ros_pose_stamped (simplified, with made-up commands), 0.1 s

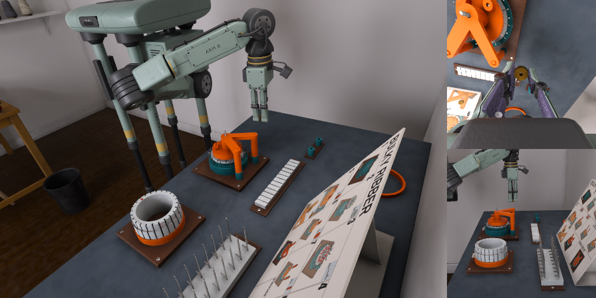R 574 -78 158, 1 0 -100, -23 97 0, 23. Base. Camera 942 -689 516, -55 62 -55, 79 60 -11
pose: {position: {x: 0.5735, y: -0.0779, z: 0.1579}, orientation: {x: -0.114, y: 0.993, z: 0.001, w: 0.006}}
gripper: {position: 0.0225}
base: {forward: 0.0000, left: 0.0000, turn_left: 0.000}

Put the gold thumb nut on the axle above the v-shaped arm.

pose: {position: {x: 0.5399, y: -0.1243, z: 0.1699}, orientation: {x: -0.144, y: 0.990, z: 0.001, w: 0.001}}
gripper: {position: 0.0090}
base: {forward: 0.0000, left: -0.0001, turn_left: 0.000}
